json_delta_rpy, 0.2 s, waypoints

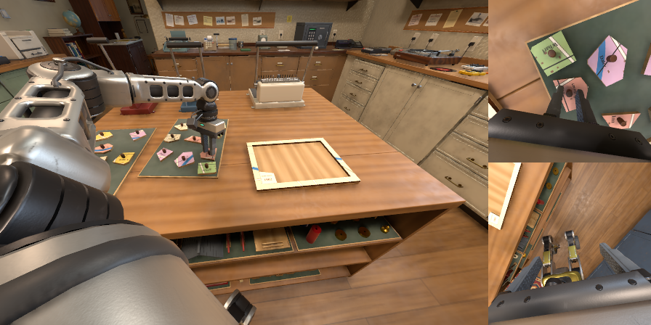R 306 -153 331, 0 0 -100, 0 -100 0, 110. L 406 455 35, -14 -1 -99, -9 100 0, 24. Base. Head 38 41. Camera 106 52 398, 59 47 -66, 62 -78 0

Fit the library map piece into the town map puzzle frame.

{"right": {"position": {"x": -0.1, "y": 0.0, "z": 0.0}}, "left": {"position": {"x": -0.7, "y": -0.2, "z": -3.0}, "rotation": {"roll": 0.0, "pitch": -0.1, "yaw": 0.0}, "grip": 0.00}}
